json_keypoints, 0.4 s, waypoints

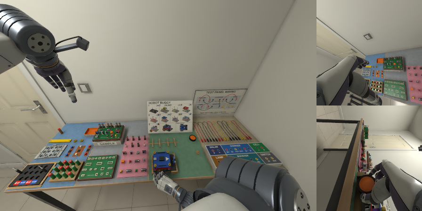R 348 -241 42, 79 -34 -51, 55 76 35, 36, tips 15 11 124, 15 80 125, 6 45 63, -10 42 56, -22 41 51. L 613 -8 589, 0 0 -100, -100 0 0, 96, tips 15 12 123, 21 -106 124, 4 -106 125, -13 -107 122, -28 -104 102. Base. Camera 120 -53 786, 65 -50 -57, -61 -80 0
{"right": {"points": [252.9, -200.4, 104.0, 332.3, -262.1, 32.7, 363.2, -219.3, 52.3], "thumb": [14.7, 10.8, 124.3], "index": [15.0, 79.5, 125.2], "middle": [6.3, 44.7, 63.0], "ring": [-10.1, 42.5, 56.0], "little": [-21.8, 41.4, 51.2]}, "left": {"points": [613.5, -7.7, 709.2, 555.4, -7.8, 589.2, 671.4, -7.6, 589.1], "thumb": [15.1, 12.0, 123.1], "index": [21.1, -105.7, 124.2], "middle": [4.0, -106.2, 125.3], "ring": [-12.5, -106.9, 121.5], "little": [-28.1, -104.4, 102.2]}, "base": [0.0, 0.0, 0.000]}

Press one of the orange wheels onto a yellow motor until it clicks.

{"right": {"points": [256.6, -202.9, 104.1, 339.9, -259.1, 35.2, 362.9, -227.3, 49.8], "thumb": [16.0, 32.4, 121.3], "index": [17.2, 58.1, 121.2], "middle": [6.3, 44.8, 63.0], "ring": [-10.6, 42.1, 56.4], "little": [-20.9, 40.1, 52.5]}, "left": {"points": [613.1, -7.7, 709.6, 555.1, -7.8, 589.6, 671.1, -7.7, 589.6]}, "base": [0.2, 0.4, 0.000]}
